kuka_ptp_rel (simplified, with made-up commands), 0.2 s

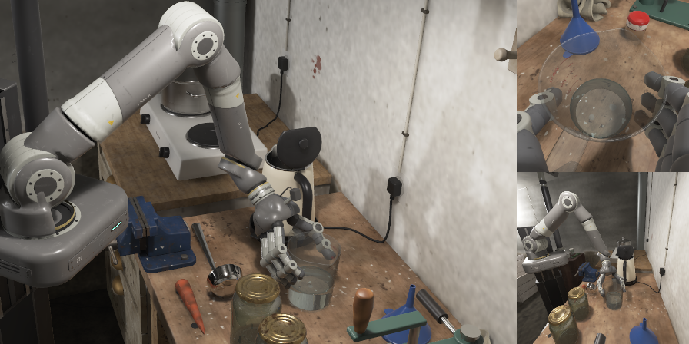R joints -52 49 11 113 -109 71 -133, 497 350 96, 76 -27 -59, -34 -94 0, 106, tips 0 -67 176, 30 62 178, 0 62 178, -30 58 178. Torso joints 885. Camera 904 -960 1102, -33 80 -49, 91 40 5

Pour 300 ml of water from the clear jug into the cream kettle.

PTP_REL {A1 -0.07, A2 -2.66, A3 0.38, A4 1.18, A5 1.41, A6 0.25, A7 -1.70}
GRIP(90.7)
